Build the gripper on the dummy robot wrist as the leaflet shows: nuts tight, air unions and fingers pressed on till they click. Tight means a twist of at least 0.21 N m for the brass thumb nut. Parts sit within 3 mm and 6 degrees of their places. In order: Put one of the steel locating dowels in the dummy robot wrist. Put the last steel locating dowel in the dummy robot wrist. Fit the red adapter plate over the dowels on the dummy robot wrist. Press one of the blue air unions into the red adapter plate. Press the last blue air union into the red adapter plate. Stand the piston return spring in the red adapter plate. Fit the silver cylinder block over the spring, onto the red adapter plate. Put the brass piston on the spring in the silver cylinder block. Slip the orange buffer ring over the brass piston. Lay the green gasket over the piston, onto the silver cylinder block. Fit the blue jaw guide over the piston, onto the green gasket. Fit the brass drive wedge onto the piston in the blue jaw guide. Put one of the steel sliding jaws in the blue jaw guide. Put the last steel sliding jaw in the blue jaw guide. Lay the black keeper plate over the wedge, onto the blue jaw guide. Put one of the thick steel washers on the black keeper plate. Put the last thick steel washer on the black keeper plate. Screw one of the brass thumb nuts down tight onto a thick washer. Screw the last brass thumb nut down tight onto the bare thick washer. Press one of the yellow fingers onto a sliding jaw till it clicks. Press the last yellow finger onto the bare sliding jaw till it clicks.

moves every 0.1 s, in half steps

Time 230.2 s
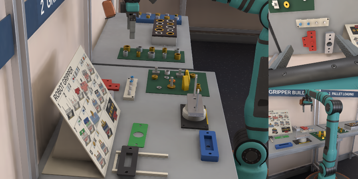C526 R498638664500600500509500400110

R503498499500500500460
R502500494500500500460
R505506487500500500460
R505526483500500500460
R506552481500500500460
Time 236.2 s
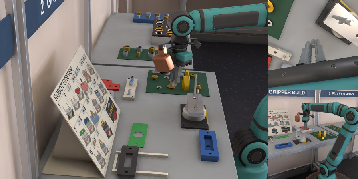C526 R542675631499600500565501424011

R610514433499460497500
R596518441499464497500
R571520456499472497500
R547520470498480499500
R524514484
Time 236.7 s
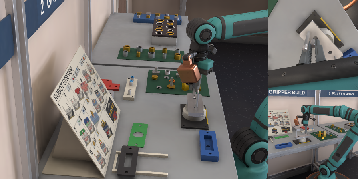C526 R561679620500600500581500442011

hold
R503502497
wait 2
R503500499
R501504498
R501508498
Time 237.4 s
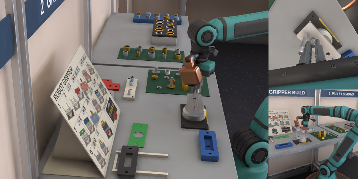C526 R561680619500600499582500443011

R501510498
R500512500
R500512500
R500512500
R500512500
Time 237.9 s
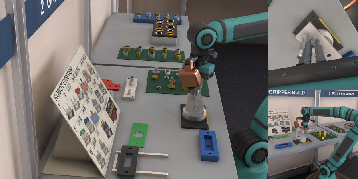C526 R561683619500600499582500443011

R502512501
R502512501
hold
R501504498
hold
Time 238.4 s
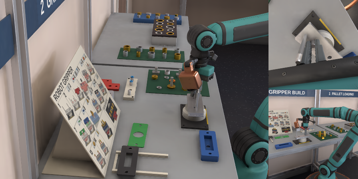C526 R561685619500600499582500443011

hold
hold
R502500501500500500510
hold
hold
hold
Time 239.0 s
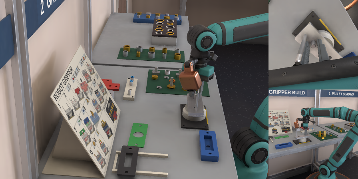C526 R561685619500600500582500443021

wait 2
R503486499
R500472500
R492444503
R476428511
R441432527
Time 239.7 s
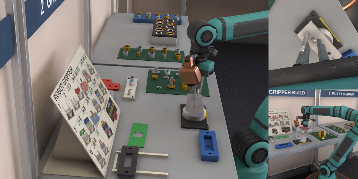C526 R560678619500600499582500443021

R407450541500500500505
R378474553
R367492559
R361504563
R361514563
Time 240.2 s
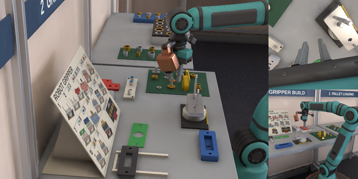C526 R539672629500600499582499443026

R363520564
R365528563
R368538562
R373548560
R385558552
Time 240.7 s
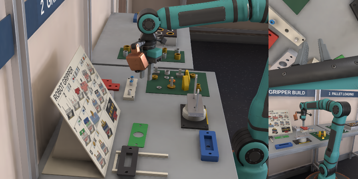C526 R512678641500600499582499443026

R405566545502500501500
R436562529
R464552518
R486532507
hold
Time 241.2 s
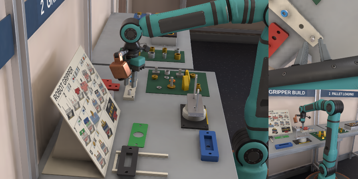C526 R499689647500600499582499443026

hold
hold
hold
R501504498
R501512498502500501500
R501524498
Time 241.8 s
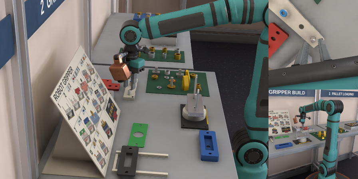C526 R498691647500600500582500443026

R500530500
R502530501
R502526501
hold
hold
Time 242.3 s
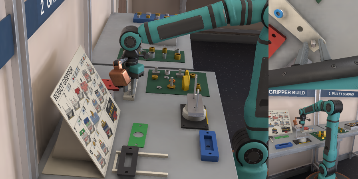C526 R498696647500600500582500443026

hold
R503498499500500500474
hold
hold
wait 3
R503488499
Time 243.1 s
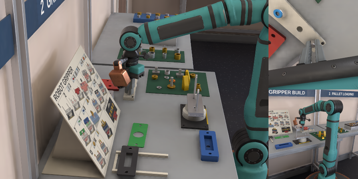C526 R498697647500600500582500443011

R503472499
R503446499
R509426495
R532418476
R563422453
